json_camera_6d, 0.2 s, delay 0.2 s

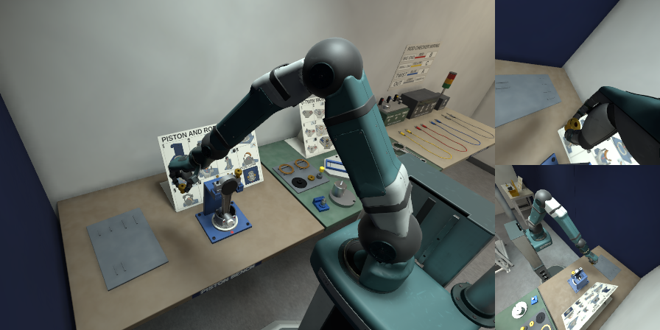R -206 68 899, -9 75 65, -86 -39 33, 10, tips 15 30 124, 15 65 125, 7 45 63. Base. Camera 856, 10 -79 -61
{"arm": {"position": [-0.206, 0.068, 0.899], "rotation": [-0.506, 0.527, -0.682, -0.857, -0.395, 0.331], "gripper": 0.010, "thumb": [0.015, 0.030, 0.124], "index": [0.015, 0.065, 0.125], "middle": [0.007, 0.045, 0.063]}, "base": [0.000, 0.000, 0.000]}

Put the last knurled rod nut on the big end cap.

{"arm": {"position": [-0.122, 0.020, 0.898], "rotation": [-0.607, 0.479, -0.634, -0.791, -0.441, 0.423], "gripper": 0.000, "thumb": [0.016, 0.041, 0.120], "index": [0.018, 0.053, 0.122], "middle": [0.007, 0.045, 0.063]}, "base": [0.000, 0.000, 0.000]}
